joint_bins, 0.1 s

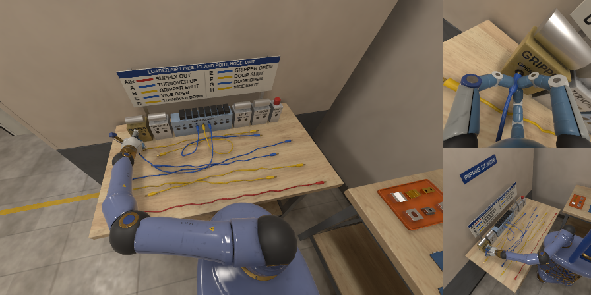R joints -81 86 -69 71 30 11 136, 663 449 60, 90 6 -44, 11 -99 9, 9, tips 0 -15 132, 9 4 132, -11 8 132. Torso joints 544. Base. Head -12 52. Camera 13 137 711, 60 -13 -79, -21 -98 0

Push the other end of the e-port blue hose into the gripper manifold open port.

130 121 136 129 126 125 121 0 128 128 128 128 128 128 128 128 128 128 128 128 128 128 128
